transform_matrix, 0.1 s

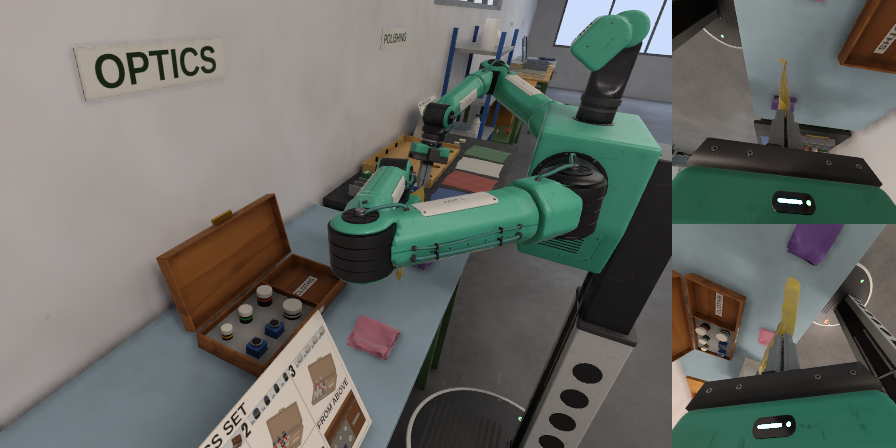R 429 -123 350, 0 25 -97, -82 -55 -15, 2. L 422 81 300, -2 -47 -88, 100 -4 0, 2. Base. Camera 155 1039 829, 38 -79 -48, -88 -46 6
right matrix: 0.574 -0.819 0.004 0.429 -0.793 -0.555 0.253 -0.123 -0.204 -0.148 -0.968 0.350; gripper: 0.002
left matrix: 0.035 0.999 -0.024 0.422 0.883 -0.042 -0.467 0.081 -0.468 -0.004 -0.884 0.300; gripper: 0.002
base: 0.000 0.000 0.000

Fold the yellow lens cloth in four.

right matrix: 0.451 -0.893 0.005 0.425 -0.862 -0.434 0.260 -0.123 -0.230 -0.122 -0.965 0.343; gripper: 0.000
left matrix: 0.027 0.999 -0.021 0.419 0.907 -0.033 -0.421 0.086 -0.421 -0.008 -0.907 0.305; gripper: 0.000
